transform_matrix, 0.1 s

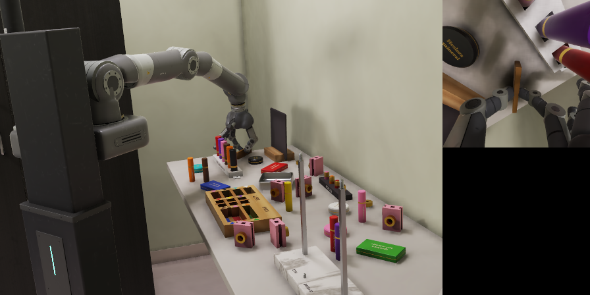R 873 101 35, 20 8 -98, -10 99 6, 4, tips 0 -15 175, 30 115 164, 0 12 177, -30 114 165. Base. Camera -909 -1161 593, 77 59 -24, 59 -80 -8
matrix: -0.974 -0.104 0.200 0.873 -0.088 0.993 0.083 0.101 -0.207 0.063 -0.976 0.035; gripper: 0.004; thumb: 0.000 -0.015 0.175; index: 0.030 0.115 0.164; middle: 0.000 0.012 0.177; ring: -0.030 0.114 0.165
base: 0.000 0.000 0.000

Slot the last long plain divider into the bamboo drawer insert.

matrix: -0.974 -0.104 0.200 0.873 -0.088 0.993 0.083 0.101 -0.208 0.063 -0.976 0.036; gripper: 0.000; thumb: 0.000 0.003 0.167; index: 0.030 0.107 0.169; middle: 0.000 -0.014 0.164; ring: -0.030 0.106 0.170
